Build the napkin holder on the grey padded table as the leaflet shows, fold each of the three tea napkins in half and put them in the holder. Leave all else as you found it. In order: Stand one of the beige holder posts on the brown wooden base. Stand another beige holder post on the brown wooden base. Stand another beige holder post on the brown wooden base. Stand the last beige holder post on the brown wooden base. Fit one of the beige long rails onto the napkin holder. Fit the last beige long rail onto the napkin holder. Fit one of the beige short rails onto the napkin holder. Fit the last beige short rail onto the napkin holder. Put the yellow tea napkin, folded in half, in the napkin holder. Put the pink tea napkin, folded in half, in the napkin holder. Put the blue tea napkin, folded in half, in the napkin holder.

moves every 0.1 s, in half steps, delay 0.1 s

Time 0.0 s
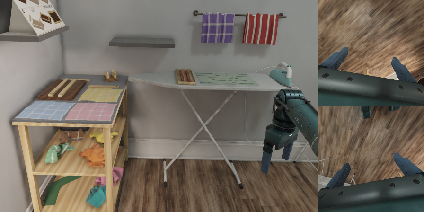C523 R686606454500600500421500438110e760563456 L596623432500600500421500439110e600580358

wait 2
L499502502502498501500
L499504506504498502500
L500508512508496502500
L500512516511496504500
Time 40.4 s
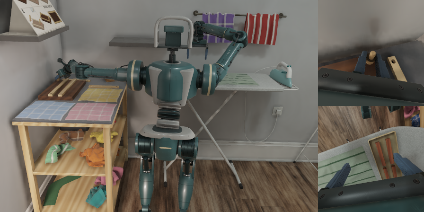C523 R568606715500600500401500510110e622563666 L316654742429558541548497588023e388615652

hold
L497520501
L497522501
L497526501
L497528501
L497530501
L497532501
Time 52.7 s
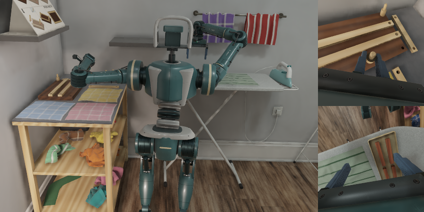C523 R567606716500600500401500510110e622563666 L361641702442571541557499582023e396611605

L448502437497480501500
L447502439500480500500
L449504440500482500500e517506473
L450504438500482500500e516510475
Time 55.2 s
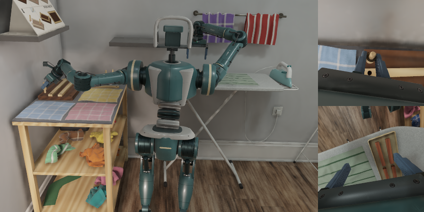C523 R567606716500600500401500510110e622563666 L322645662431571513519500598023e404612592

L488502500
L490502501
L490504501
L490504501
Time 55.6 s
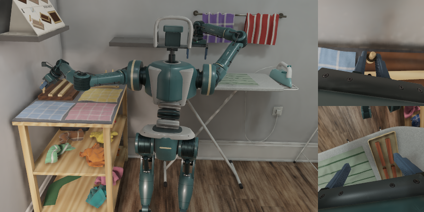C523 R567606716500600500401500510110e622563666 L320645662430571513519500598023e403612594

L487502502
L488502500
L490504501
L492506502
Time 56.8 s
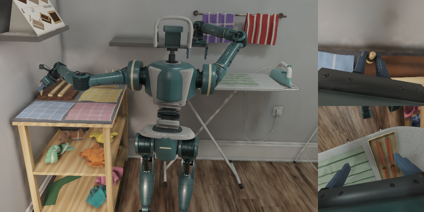C523 R567606716500600500401500510110e622563666 L316650663430571513519500598023e401613596

L500512500
L500516500499500497500
L500518500
L497502501500500500500
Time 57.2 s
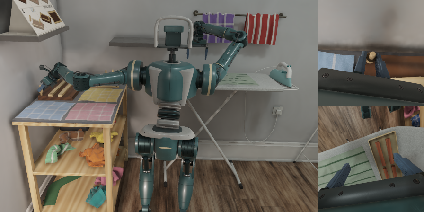C523 R567606715500600500401500510110e622563666 L316650663430570514519499598023e401613596

L499502502499500497500
hold
hold
hold
hold
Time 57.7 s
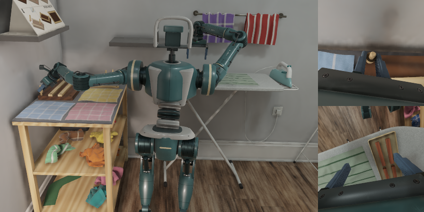C523 R567606716500600500401500510110e622563666 L316650663430570513519500598023e401613596

hold
L500504500
L500506500
L500510500
L500512500
L500516500
L500518500
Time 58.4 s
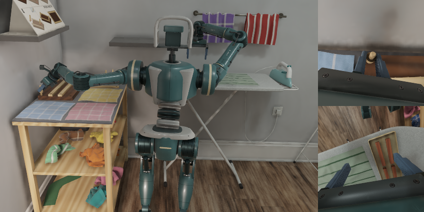C523 R567606715500600500401500510110e622563666 L316650663430570514519500598023e401613596

L500522500
L500524500
L500522500
L498522499
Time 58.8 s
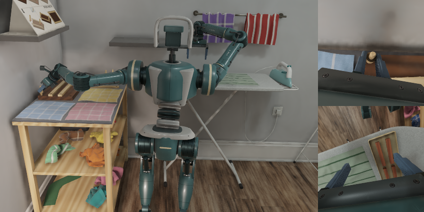C523 R567606715500600500401500510110e622563666 L316651663429569514519500598023e401613596

L498522499
L500522500
L500522500
L500524500
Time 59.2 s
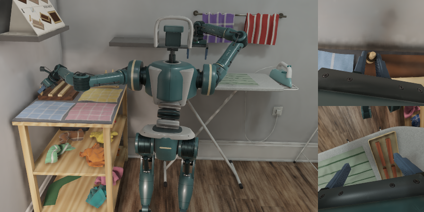C523 R568606715500600500401500510110e622563666 L316653663429569514519499598023e401614596

L500524500
L500524500
L500522500
L500522500
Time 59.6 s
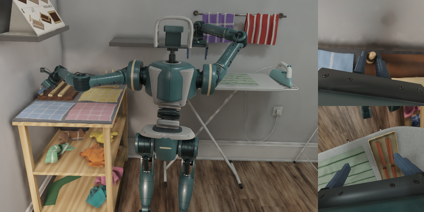C523 R567606715500600500401500510110e622563666 L316654663429569514519499598023e401614596

L500522500
L500524500
L500526500
L500528500498500495500
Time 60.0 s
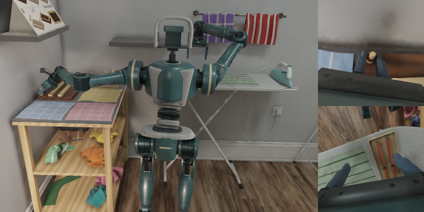C523 R568606715500600500401500510110e622563666 L316655663429569514519499598023e401614596

L500530500
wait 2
L500522500
L500516500
L500510500
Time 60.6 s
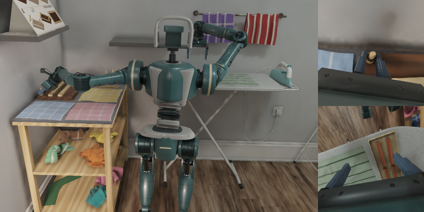C523 R568606715500600500401500510110e622563666 L316655663429569514519499598023e401614595

L500504500
L500500500
L500496500
hold
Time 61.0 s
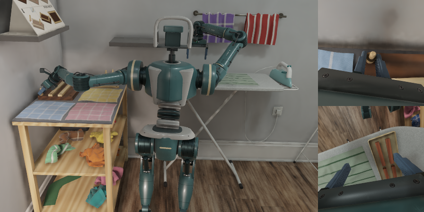C523 R567606716500600500401500510110e622563666 L316655663430570514519499598023e401614596

L500494500
hold
hold
hold
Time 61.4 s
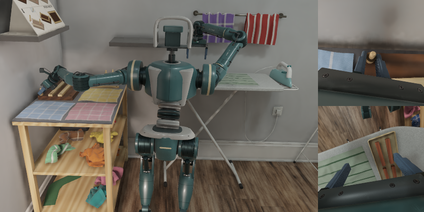C523 R567606716500600500401500510110e622563666 L316655663431571513519500598023e401613596

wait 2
L501498498500500500522
L501500498
L503500499
hold
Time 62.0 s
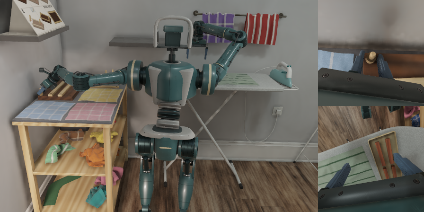C523 R567606716500600500401500510110e622563666 L316655662431571514519500598037e401613596

L503498499
L505488498
L513482498
L517478498e509500489
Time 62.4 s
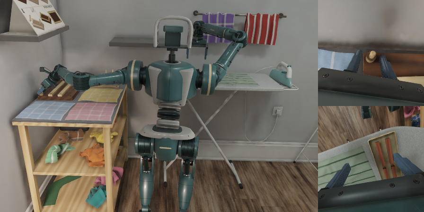C523 R567606716500600500401500510110e622563666 L317653662431571513519500598045e401613596

L520474497
L523470496
L523468495
L523470495
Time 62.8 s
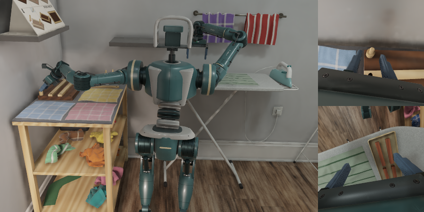C523 R567606716500600500401500510110e622563666 L321648662431571513519500598045e403612593

L515482497
hold
hold
hold
L506498506501502503500
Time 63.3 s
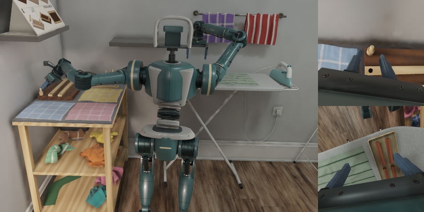C523 R567606716500600500401500510110e622563666 L324644661431571513519500598045e405610591

L514496512
L529494523500506500500
L541490534500510500500
L551486540501510503500
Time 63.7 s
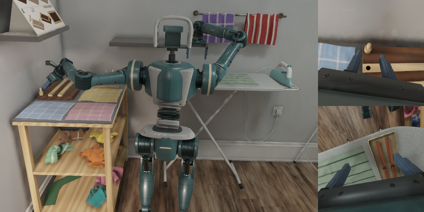C523 R567606716500600500401500510110e622563666 L327643664431570515521500598045e405610591

L557486545501512503500e500502500
L561486547501514503500e497502505
L560486549501514503500e495502504
L560488549501514503500
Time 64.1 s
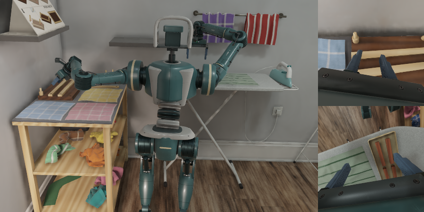C523 R567606716500600500401500510110e622563666 L340640673431569522530500595045e405610591

L558490552502514501500
L557494554500516500500
L555496558499516502500
L554500559501518503500
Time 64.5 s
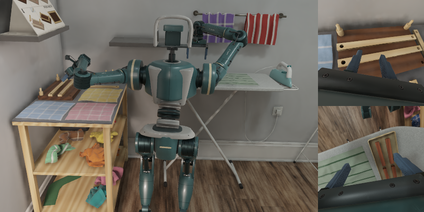C523 R567606716500600500401500510110e623562666 L353638684433568530540500592045e403609594

L553502561502518501500
L553502561502518501500
L553502561502520501500e478506536
L553502561502520501500e478506540
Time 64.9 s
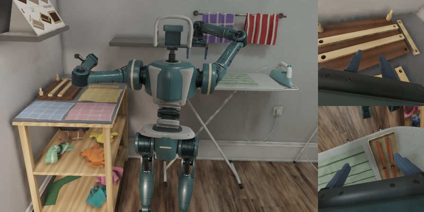C523 R567606716500600500401500510110e623562666 L363638695436567538550500586045e398609600

L553502561502518501500e476504544
L553502561500518500500e475504546
L553502561500520500500
L553502561502520501500
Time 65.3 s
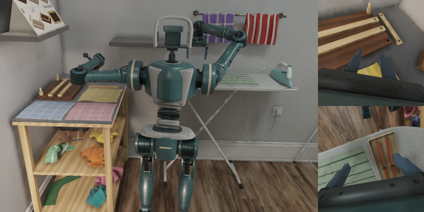C523 R567606716500600500401500510110e622562666 L377638710442566548564500577045e393610610

L553502561502518501500
L553502561502518501500
L553504561502520501500
L552504558502520501500
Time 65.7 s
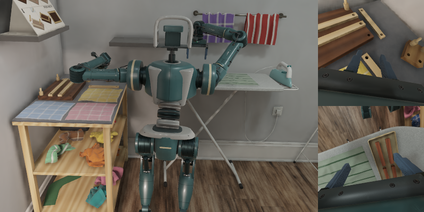C523 R567606716500600500401500510110e622562666 L389639723449565556574500567045e389610622

L553502561502518501500
L549504564502518501500
L547506564500518500500
L540506565500516500500
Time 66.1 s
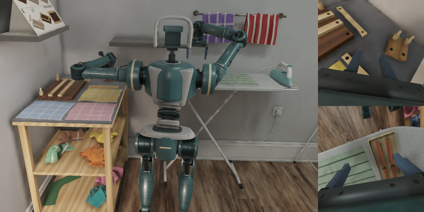C523 R567606716500600500401500510110e622562666 L400639736457564564583500556045e387611636

L534508571502514501500
L528510573502512501500
L526512574500510500500
L524512573500510500500
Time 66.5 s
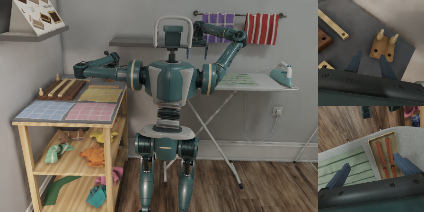C523 R567606716500600500401500510110e622562666 L408641751464564568588500547045e387614651

L524512573500510500500
L523512570500510500500
L520512563500510500500
L512512552502508501500
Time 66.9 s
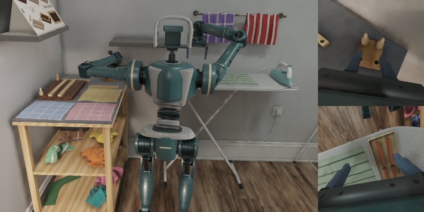C523 R567606716500600500401500510110e622562666 L414644767469564570591500541045e391617665

L505514544
L500518534500502500500e508500523
L494518524
L491516520
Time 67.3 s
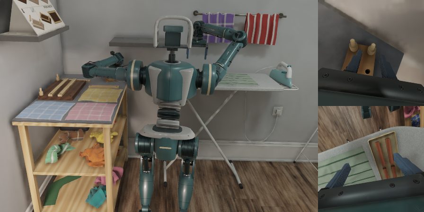C523 R567606716500600500401500510110e622563666 L416647777471564571593500537045e394618672

L492518518
L491520520
L491518520
L493516517
